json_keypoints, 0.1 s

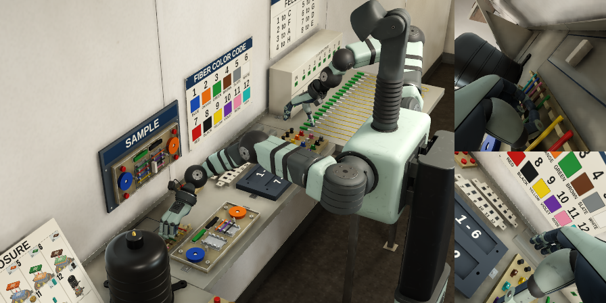R 428 -291 178, 0 1 -100, 100 0 0, 81, tips 13 -10 103, 18 89 104, 3 90 105, -11 90 102. L 572 272 11, 0 26 -97, 0 -97 -26, 0, tips 14 -33 91, 16 -46 92, 6 -36 62, -8 -34 55. Base. Camera -364 1410 1194, 46 -72 -52, -85 -52 -2
{"right": {"points": [428.4, -291.8, 297.6, 378.1, -291.0, 177.6, 478.7, -290.9, 177.6], "thumb": [12.5, -10.3, 103.3], "index": [17.8, 89.0, 104.3], "middle": [3.3, 89.6, 105.3], "ring": [-10.6, 89.9, 102.2]}, "left": {"points": [571.6, 241.4, 126.8, 571.6, 262.8, 8.3, 571.7, 282.1, 13.5], "thumb": [14.3, -33.1, 91.0], "index": [15.7, -45.6, 92.4], "middle": [5.7, -36.2, 62.3], "ring": [-8.0, -34.1, 55.0]}, "base": [0.0, 0.0, 0.000]}

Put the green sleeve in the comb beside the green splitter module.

{"right": {"points": [428.5, -291.5, 297.6, 378.2, -290.9, 177.6, 478.8, -290.8, 177.6]}, "left": {"points": [569.5, 241.8, 136.5, 569.9, 262.7, 17.9, 570.7, 282.2, 23.1], "thumb": [15.3, -36.4, 88.2], "index": [16.9, -41.8, 89.7], "middle": [5.7, -36.2, 59.8], "ring": [-8.0, -34.1, 53.0]}}
